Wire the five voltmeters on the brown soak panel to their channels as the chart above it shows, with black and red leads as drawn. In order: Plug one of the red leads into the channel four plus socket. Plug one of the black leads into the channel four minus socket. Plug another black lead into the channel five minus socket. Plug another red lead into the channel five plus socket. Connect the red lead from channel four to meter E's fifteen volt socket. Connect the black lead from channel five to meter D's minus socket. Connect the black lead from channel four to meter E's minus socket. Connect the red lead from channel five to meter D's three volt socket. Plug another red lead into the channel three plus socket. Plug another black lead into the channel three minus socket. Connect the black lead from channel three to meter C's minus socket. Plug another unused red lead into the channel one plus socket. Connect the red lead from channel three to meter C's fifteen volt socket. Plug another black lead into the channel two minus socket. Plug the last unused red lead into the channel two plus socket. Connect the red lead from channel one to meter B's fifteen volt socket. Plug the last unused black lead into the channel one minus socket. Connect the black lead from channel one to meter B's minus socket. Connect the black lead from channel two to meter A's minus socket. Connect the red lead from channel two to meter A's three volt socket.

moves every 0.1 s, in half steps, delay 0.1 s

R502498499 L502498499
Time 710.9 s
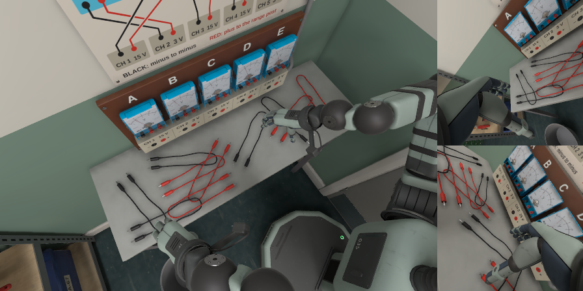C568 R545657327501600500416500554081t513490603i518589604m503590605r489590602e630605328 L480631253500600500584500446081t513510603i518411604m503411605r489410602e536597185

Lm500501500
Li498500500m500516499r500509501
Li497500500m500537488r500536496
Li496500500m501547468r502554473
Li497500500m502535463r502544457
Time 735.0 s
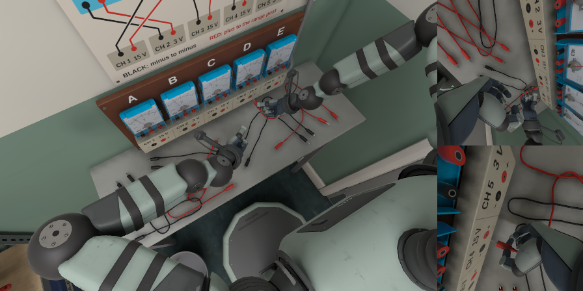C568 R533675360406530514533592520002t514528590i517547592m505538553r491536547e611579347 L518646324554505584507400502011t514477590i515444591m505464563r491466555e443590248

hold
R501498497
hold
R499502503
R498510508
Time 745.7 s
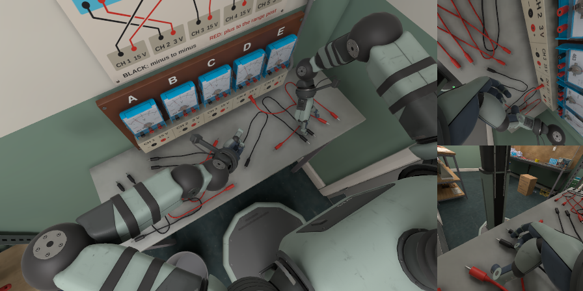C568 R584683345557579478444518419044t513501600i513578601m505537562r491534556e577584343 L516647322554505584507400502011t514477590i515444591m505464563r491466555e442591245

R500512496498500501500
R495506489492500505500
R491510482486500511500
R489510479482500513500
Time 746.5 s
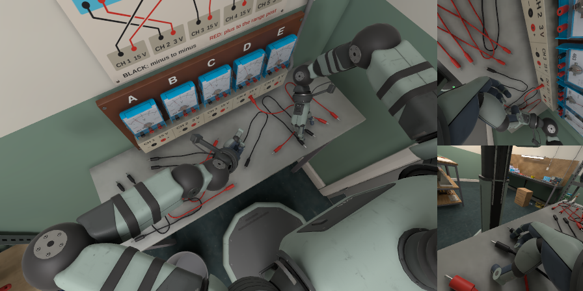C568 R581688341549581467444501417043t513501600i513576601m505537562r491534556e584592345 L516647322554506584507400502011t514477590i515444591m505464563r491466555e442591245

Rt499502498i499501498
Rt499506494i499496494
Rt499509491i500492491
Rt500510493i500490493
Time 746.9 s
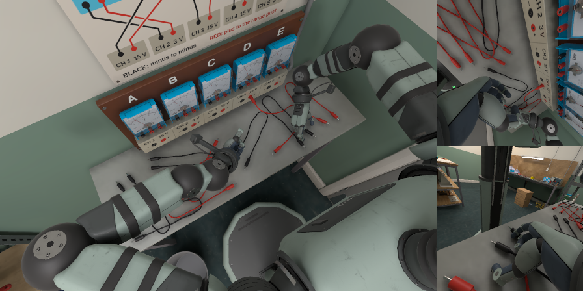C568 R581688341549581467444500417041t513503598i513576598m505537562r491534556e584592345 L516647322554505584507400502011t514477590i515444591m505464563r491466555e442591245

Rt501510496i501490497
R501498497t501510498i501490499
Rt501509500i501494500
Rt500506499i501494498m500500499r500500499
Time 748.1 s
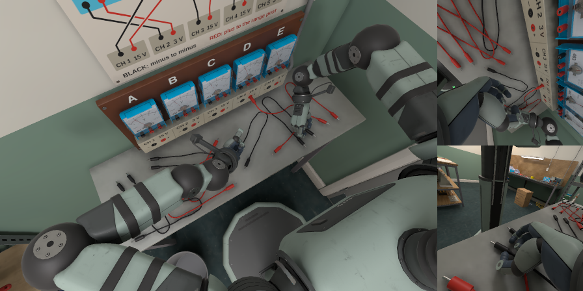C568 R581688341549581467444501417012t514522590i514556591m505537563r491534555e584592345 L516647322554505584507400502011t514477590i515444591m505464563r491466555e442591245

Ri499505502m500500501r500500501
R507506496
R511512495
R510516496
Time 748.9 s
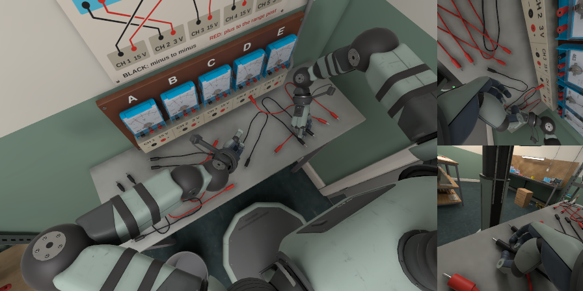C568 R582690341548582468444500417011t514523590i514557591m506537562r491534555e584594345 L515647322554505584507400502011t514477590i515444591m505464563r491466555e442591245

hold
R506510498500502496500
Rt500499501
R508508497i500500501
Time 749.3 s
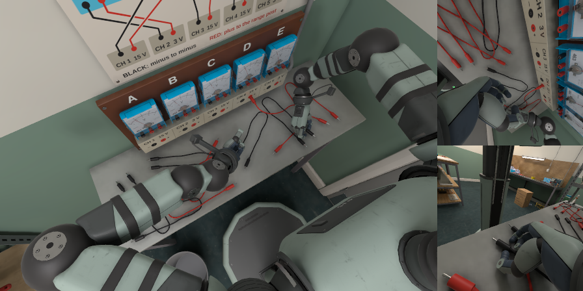C568 R582690341548582468444500417011t515523590i514557591m506537562r492534555e584594345 L516647322554505584507400502011t514477590i515444591m505464563r491466555e442591245

R512506500
R512504500t500503500i500497500
Rt500505500i501495500
Ri501495500
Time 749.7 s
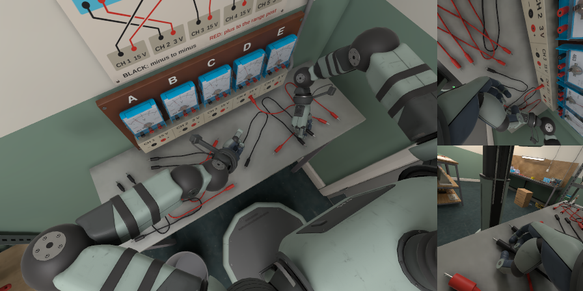C568 R582690341548582468444500417011t515523591i514556592m506537562r492534556e585594346 L515647322554505584507400502011t514477590i515444591m505464563r491466555e442591245

Ri501495500
Ri500495500
Rt500501500i500495500
Rt500500499i500498499
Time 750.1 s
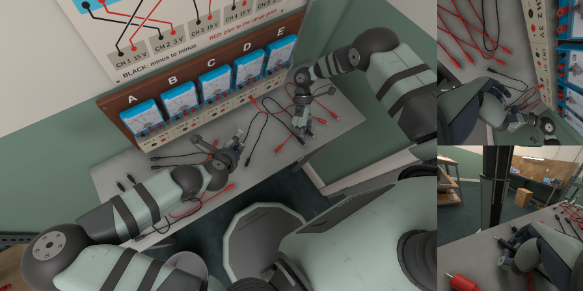C568 R582690341548582468444500417004t515527591i515550592m506537562r492534556e584594346 L515647322554505584507400502011t514477590i515444591m505464563r491466555e442591245

Rt500504498i501495497m500500498r500500498
Rt501507497i502493496m500500497
Rr500500497
Rm500500497
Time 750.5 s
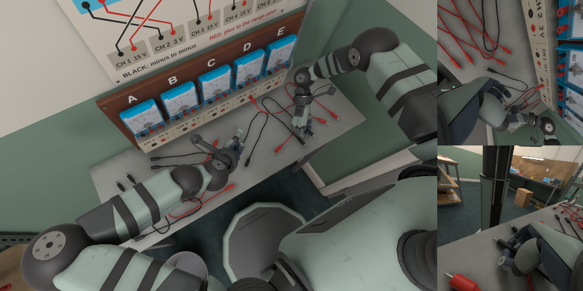C568 R582690341548582468444500417003t514527590i516548591m506537561r492535555e584594346 L515647322554505584507400502011t514477590i515444591m505464563r491466555e442591245

Ri500494497
Rm500500497r500500498
Rt501507497r500500498
hold
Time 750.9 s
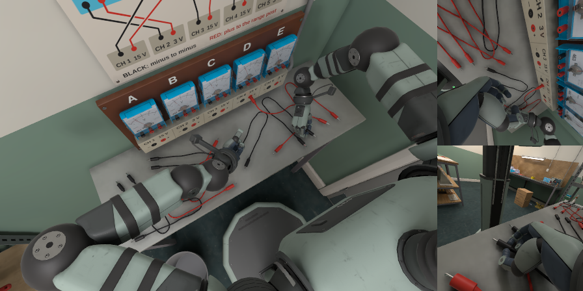C568 R582690341548582468444500417002t515527590i515547591m506537557r491535554e584594346 L515647322554505584507400502011t514477590i515444591m505464563r491466555e442591245

Ri501493497m500500498r500500498
hold
hold
Rm500500498r500500498
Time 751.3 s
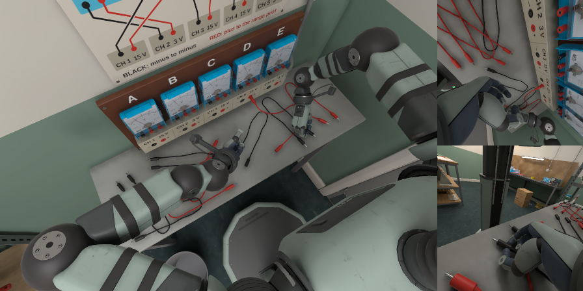C568 R582690341548582468444500417002t515528590i515547592m506537555r491536553e584594346 L515647322554505584507400502011t514477590i515444591m505464563r491466555e442591245

R510502496t501509496i502491495m500501498
R510484489500506496500t502514493i503487492m500501499r500500498
R505466482500512493500t502518491i503484489r500500498
R495456482501528487500i503484489r500500498
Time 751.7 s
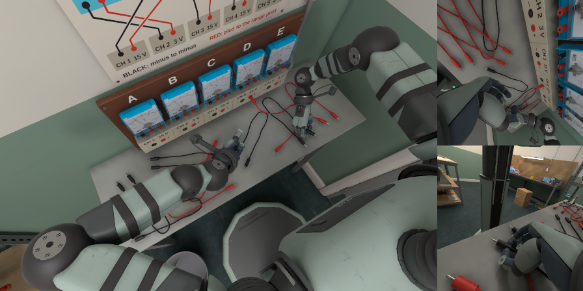C568 R583689340548581467443500418002t514528590i516547592m506538553r491536551e584592345 L515647322554505584507400502011t514477590i515444591m505464563r491466555e442591245

R485458484504542481500r500501498
R481468488503550479500t503517491m500500499r500501498
R481476493501552478500
R481480496501552478500
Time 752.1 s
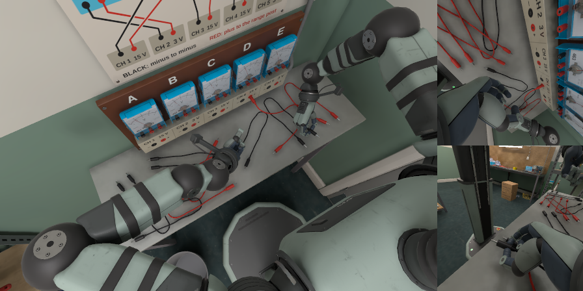C568 R580681337547576456424510436001t513529590i516547592m506538553r491537549e587582346 L516647322554505584507400502011t514477590i515444591m505464563r491466555e442591245

R480482498499550479500r500499499
R480486498498550478500
R482488497496550479500
R482488497496550479500
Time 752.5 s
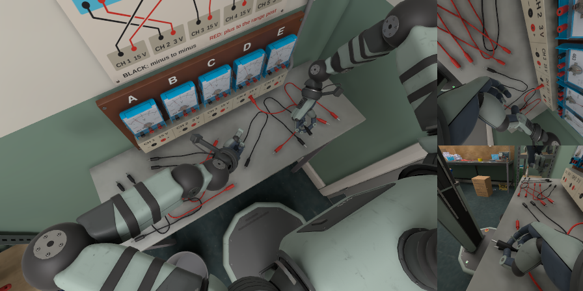C568 R576677336539569439408524468001t513529590i516547592m506538552r491536548e594578346 L516647322554505584507400502011t514477590i515444591m505464563r491466555e442591245

R481488500494550480500
R481490500494550480500
R481490500492550479500
R481492500490550480500
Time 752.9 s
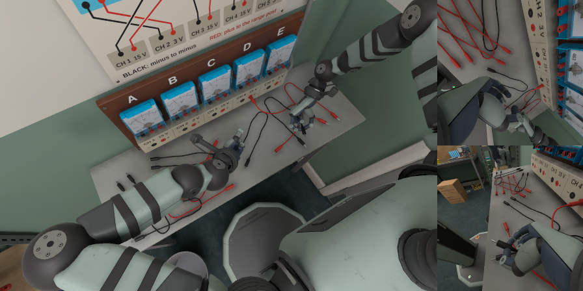C568 R571675336524561425407537501001t513529590i516547592m506538552r491536547e601574347 L516647322554505584507400502011t514477590i515444591m505464563r491466555e442591245

R481492500490550480500
R481492500490550480500
R479492501488550481500
R479494501488550481500
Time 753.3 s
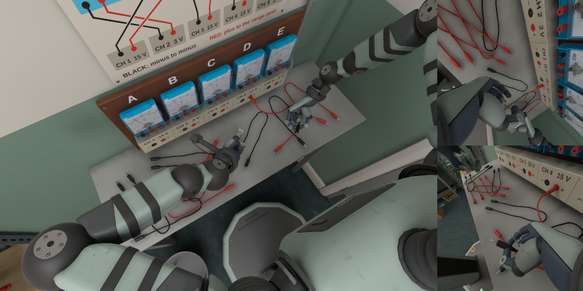C568 R566673336503553415420552530001t513529590i516547592m506538552r491536547e607572346 L516647322554505584507400502011t514477590i515444591m505464563r491466555e442591245

R479494501487550482500
R479494501488550484500
R479496501488550484500
R479496501486550485500
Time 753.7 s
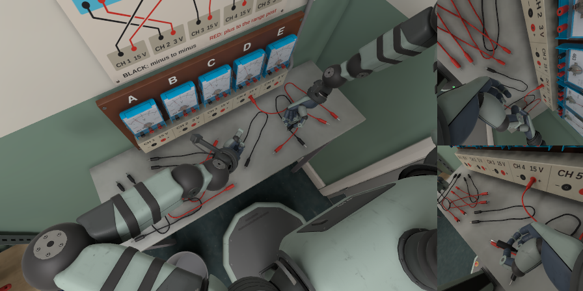C568 R561672337477546414442565550001t513529590i516547592m506538552r491536547e612570345 L516647322554505584507400502011t514477590i515444591m505464563r491466555e442591245

R479496501484550486500
R477494501484550486500
R475496502485552488500
R475496502485552488500
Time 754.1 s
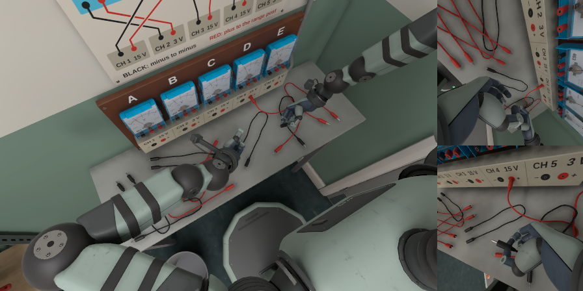C568 R556671338452541423470575558001t513529590i516547592m506538552r491536547e615569345 L516647322554505584507400502011t514477590i515444591m505464563r491466555e442591245

R476496503485552491500
R474498504486552492500
R472500504486552492500
R470498505484552493500
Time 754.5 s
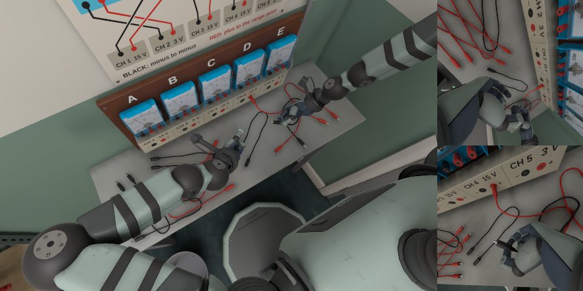C568 R549671339428538442498583556001t513529590i516547592m506538552r491536547e617569344 L516647322554505584507400502011t514477590i515444591m505464563r491466555e442591245

R468498506485554495500
R467500507486554497500
R464502511487554499500e476516508
R460506516488554503500 Le498510497
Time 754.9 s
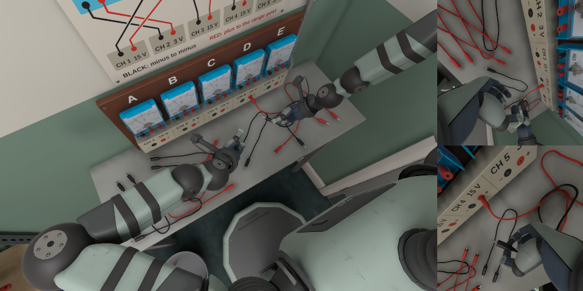C568 R542671342412536469521588543001t513529590i516547592m506538552r491536547e614570345 L516647322554505584507400502011t514477590i515444591m505464563r491466555e442591245

R456508521489554505500
R449512535492552505500
R443516545492546505500
R454516543493530504500
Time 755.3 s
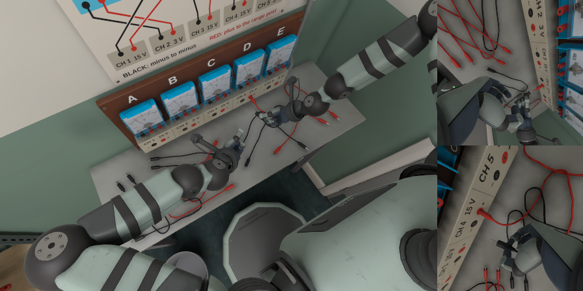C568 R532672348405532502532591526001t513529590i516547592m506538552r491536547e606574347 L516647322554506584507400502011t514477590i515444591m505464563r491466555e442592244

R471512533497514502500
R488506519
R497500507
hold
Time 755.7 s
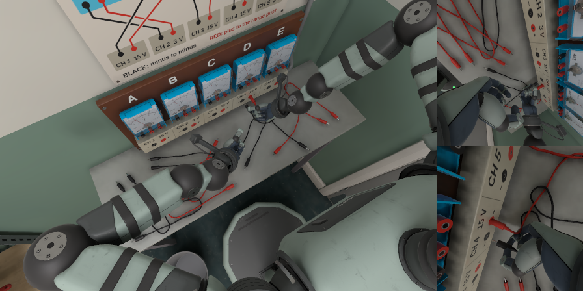C568 R525675356406531514533593518001t513529590i516547592m506538552r491536547e599578347 L516647322554505584507400502011t514477590i515444591m505464563r491466555e442592244

hold
R496502505
R493504511
R495504510
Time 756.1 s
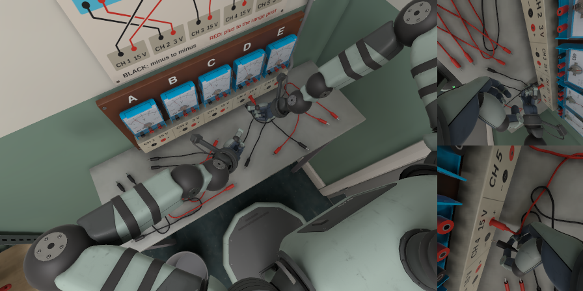C568 R525676356406531514533593518001t513529590i516547592m506538552r491536547e599578347 L516647322554505584507400502011t514477590i515444591m505464563r491466555e442592244

hold
hold
hold
R499500503
R497502507
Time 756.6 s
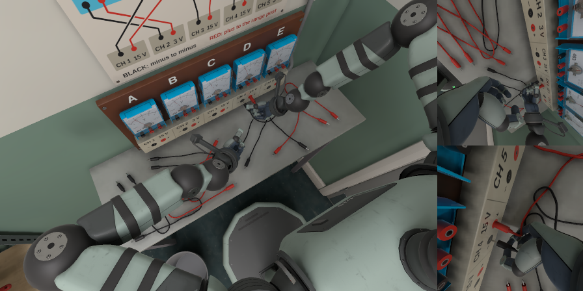C568 R524676358406531514533593518001t513529590i516547592m506538552r491536547e598579347 L516647322554505584507400502011t514477590i515444591m505464563r491466555e442592244

R497500507
R495498508502500499500
R495498508504500495500
R494496509505500492500
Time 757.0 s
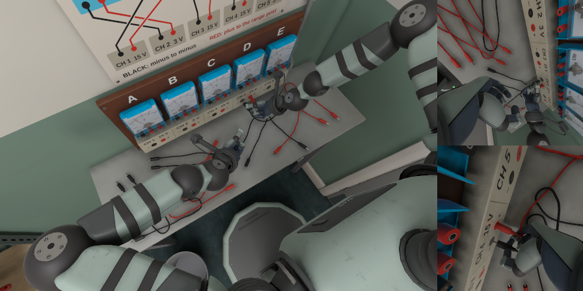C568 R524677359406531514533592519001t512529590i516547592m506538552r491536547e598579347 L516647322554505584507400502011t514477590i515444591m505464563r491466555e442592244

R493496511499500503500
R491494513494500513500
R495494510494500513500
R495494510
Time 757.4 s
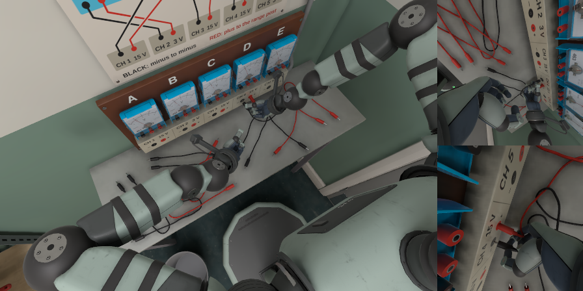C568 R523677360406530514532593518000t511529590i516547591m506538552r491536547e598580347 L516647322554505584507400502011t514477590i515444591m505464563r491466555e442592244

hold
hold
R493494511498500508500
R490490518497500511500
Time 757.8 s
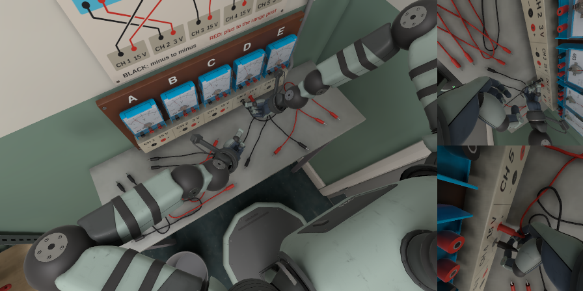C568 R523676360405528513530594516001t512529590i516547591m506538552r491536547e599580348 L516647322554505584507400502011t514477590i515444591m505464563r491466555e442592244

R488488522503500501500
R485488526510500486500
R483488530517502478500
R481486531516502480500
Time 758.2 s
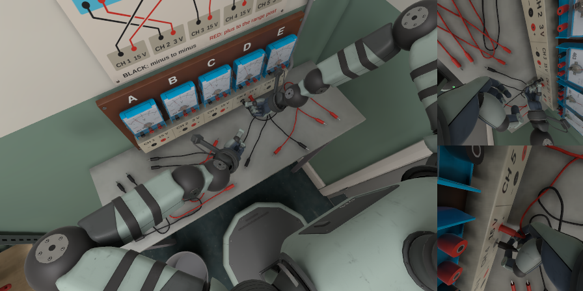C568 R523676361405530513531594516000t510529589i515547591m506538552r491536547e598580347 L516647322554505584507400502011t514477590i515444591m505464563r491466555e442592244

R481486531508502497500
R483488532497502514500
R487490525495500515500
hold
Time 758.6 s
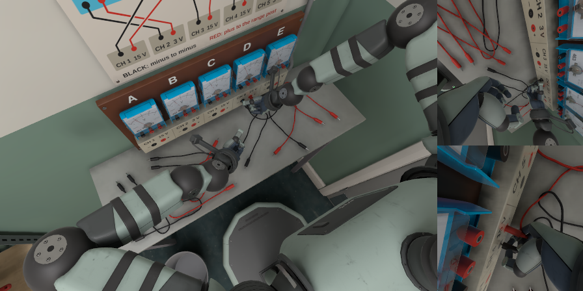C568 R521676363407534514536591518000t510530589i515548591m506538552r491536547e595578347 L516647322554505584507400502011t514477590i515444591m505464563r491466555e442592244

hold
hold
R495492510
R502496499t506512495i503487492m500500502r500499501
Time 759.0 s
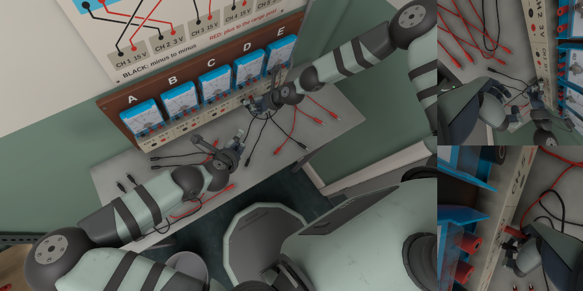C568 R521676363406532514534592517000t510530589i515548592m506538552r491536547e596579347 L516647322554505584507400502011t514477590i515444591m505464563r491466555e442592244

R503498493t505503499i501497497m500499505r501498505
R507498489t503497501i499505500m500498507r501498507
R518494484t503496501i499506500m500499507r500500506
R529490479t503496501i499506500m499501507r500500506
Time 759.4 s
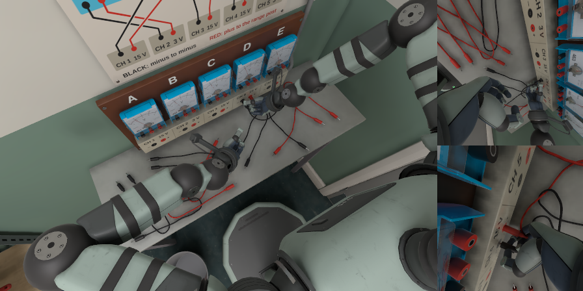C568 R522676362406531515533593518002t512528590i515549591m506536557r492534551e597579347 L515647322554505584507400502011t514477590i515444591m505464563r491466555e442592244

R536488478m499501504r500500503
R537490477i500501500m500500501
R536490478r500500499
R532490480t499500500i500499500
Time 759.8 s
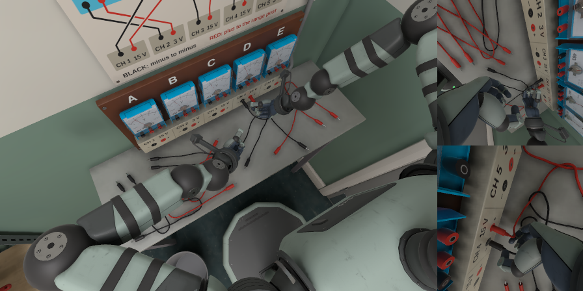C568 R529674358406531515533593519009t515525591i514555592m505537563r492534556e603576347 L516647322554505584507400502011t514477590i515444591m505464563r491466555e442592244

R520494487
hold
hold
hold
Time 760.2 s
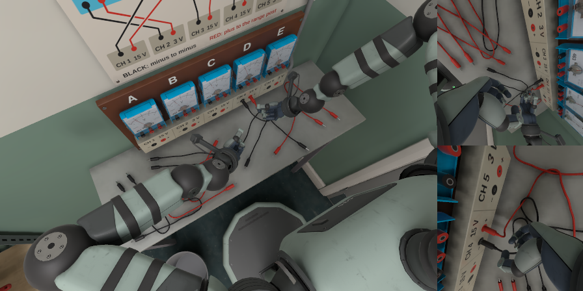C568 R533673355406531515533593519008t514525591i515554592m505536562r492534555e607575347 L516647322554505584507400502011t514477590i515444591m505464563r491466555e442592244

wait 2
Rt500498503i499503505
Rt500489511i498514512
R502498499t501478514i498527513
Rt500471509i500527507
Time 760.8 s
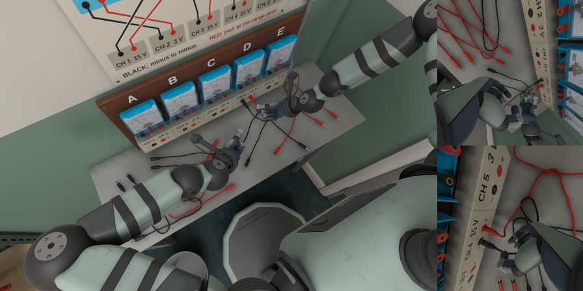C568 R533673355406531515533593518014t514521595i513559598m505536562r492534555e607575347 L516647322554505584507400502011t514477590i515444591m505464563r491466555e442592244

Rt499476502i500519499
Rt498487499i501508498
Rt498494499
hold
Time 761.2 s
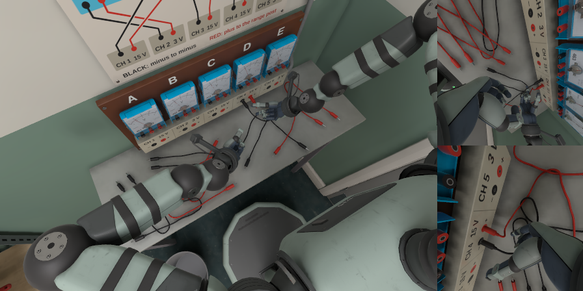C568 R533673355406531514533593518057t514492604i513587605m505536562r492534555e607575347 L516647322554505584507400502011t514477590i515444591m505464563r491466555e442592244

hold
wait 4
Rt500502501
Rt500508501i499497501
Rt500511501i499493501
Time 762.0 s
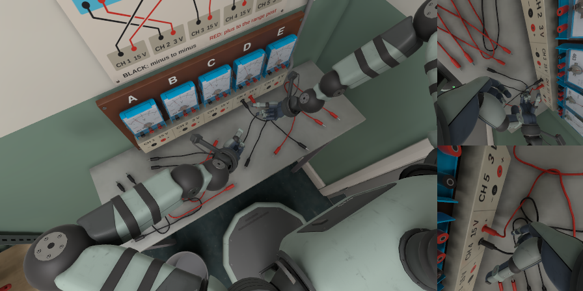C568 R533673355406531515533593518060t512490603i513589604m505536562r492534555e607575347 L516647322554505584507400502011t514477590i515444591m505464563r491466555e442592244

Rt500511500i500490501
Rt500508500i500490500
Rt500504499i500490500
Rt500504499i500490500
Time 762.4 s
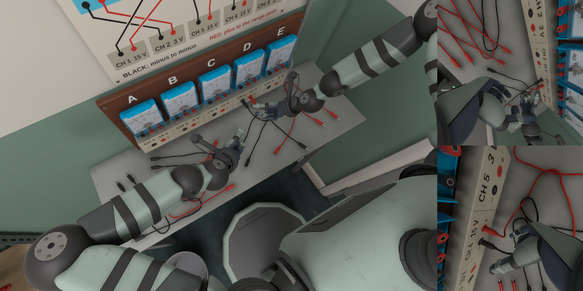C568 R533673355406531515533593518041t513503606i513578605m505536562r492534555e607575347 L516647322554505584507400502011t514477590i515444591m505464563r491466555e442592244

Rt500507499i500489500
Rt500510500i500489500
Rt500510500i500489500
Rt500510500i500495500
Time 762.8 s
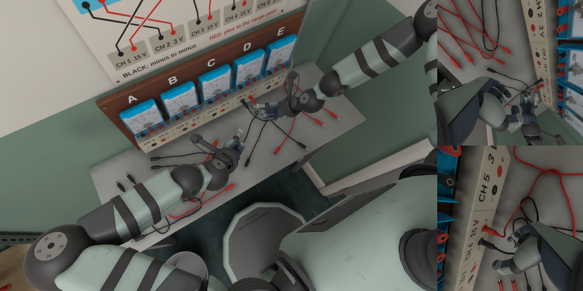C568 R533673355406531515533593518028t513510604i512565605m505536562r492534555e607575347 L516647322554505584507400502011t514477590i515444591m505464563r491466555e442592244

Rt500509500i500495500
Rt500503499i500494499
Rt501512497i502483496m500500498r500500498
Rt500501500i500499500m500501500r500499500
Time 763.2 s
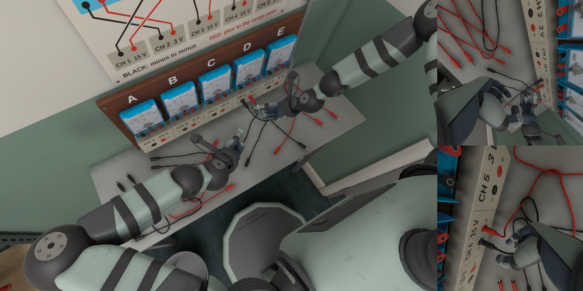C568 R533673355406531515533593518014t513520604i513557605m506536562r492534555e607575347 L516647322554505584507400502011t514477590i515444591m505464563r491466555e442592244

Rt500503500i500498500r500499500
Rt499497501i499508502m500500501r500500501
hold
hold
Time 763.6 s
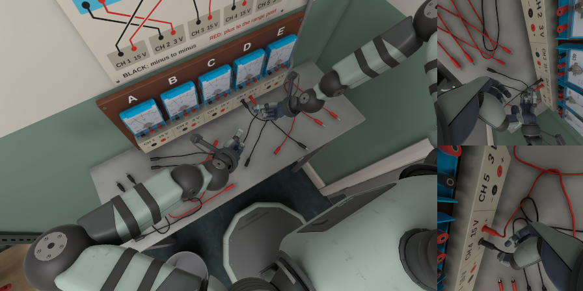C568 R533673355406531515533593518009t513524604i513552605m506537562r492533555e607575347 L516647322554505584507400502011t514477590i515444591m505464563r491466555e442592244

hold
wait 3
R493502500
R479506504
R469508508
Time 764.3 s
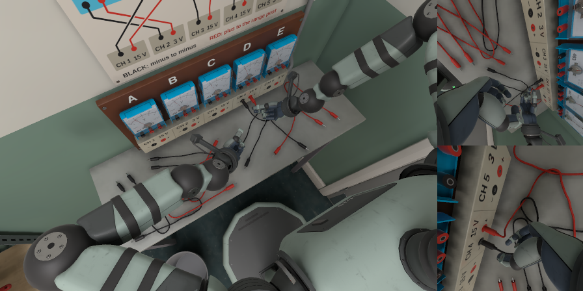C568 R532673355406531515533593518012t512522604i513556605m506536562r492534555e606575347 L516647322554505584507400502011t514477590i515444591m505464563r491466555e442592244

R466510510
R475508506
R489502502
hold
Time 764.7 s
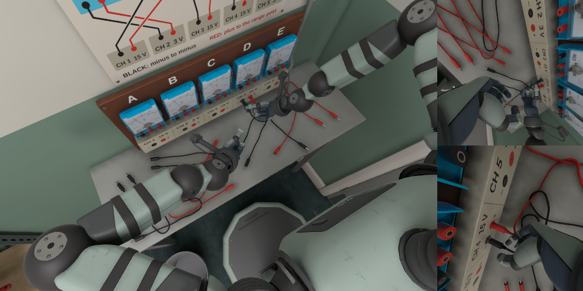C568 R526675357406531514533593518012t512522604i513556605m506536562r492534555e600578347 L515647322554505584507400502011t514477590i515444591m505464563r491466555e442592244

Ri500499500
Rt500503500i500496500
Rt500504500i500495500
Rt500504500i500495500
